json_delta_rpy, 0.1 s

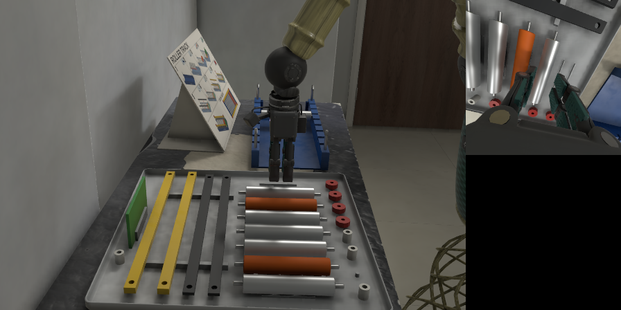R 598 -27 842, 0 0 -100, -5 -100 0, 36. Base. Camera 720 989 1335, -1 -91 -41, -100 1 1

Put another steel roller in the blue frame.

{"arm": {"position": {"x": -0.2, "y": 0.4, "z": -1.9}}}
